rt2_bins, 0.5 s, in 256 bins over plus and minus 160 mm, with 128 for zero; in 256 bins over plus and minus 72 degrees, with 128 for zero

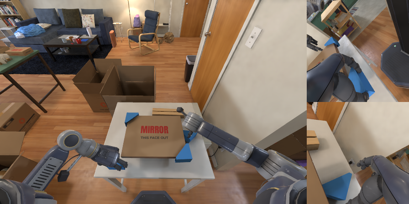R 458 -251 99, 0 0 -100, 54 -84 0, 95, tips 15 -8 124, 24 102 125, 6 102 125, -10 40 66, -21 40 59. L 270 185 117, 2 -1 -100, 17 98 -1, 60, tips 15 -9 124, 23 -72 124, 6 -96 125, -10 -43 56, -22 -41 51. Base. Head 0 46. Camera 113 0 707, 70 0 -72, 0 -100 0

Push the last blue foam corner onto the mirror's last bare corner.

0 128 128 92 128 128 128 9 128 128 128 128 128 128 128 128 128 128 128 128 128 128 128 150 119 127 127 128 128 136 128 128 128 128 128 128 128 128 128 128 128 128 128 128 128 128 128 128 128 128
